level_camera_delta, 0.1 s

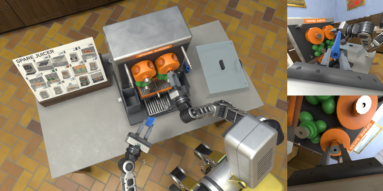R 134 1044 464, -31 0 95, -64 -74 -21, 31. L 17 1080 233, 46 0 89, 82 38 -43, 26. Base. Camera 1430, 0 95 33, 100 0 0

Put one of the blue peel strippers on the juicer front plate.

R499500501491500526490 L500500500500500500475 B500500500
